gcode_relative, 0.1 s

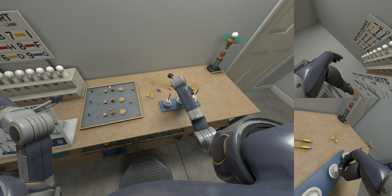R 506 -361 103, -1 0 -100, 30 -95 0, 3, tips 16 37 124, 24 56 125, 6 55 124, -10 40 59, -22 40 54. L 398 459 392, 34 71 -62, -45 -46 -76, 96, tips 15 12 123, 21 -106 124, 4 -106 125, -13 -107 122, -28 -104 102. Base. Head -11 54. Camera 106 -14 711, 58 -12 -81, -20 -98 0

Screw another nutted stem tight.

T1 G91 G1 X-0.3 Y0.3 Z0.3 A0.1 B0.0 C12.3 S14.9
T1 M100 (thumb) -0.8 -1.5 -0.2
T1 M100 (middle) 0.1 1.3 0.3
T1 M100 (ring) 0.0 -0.6 1.2
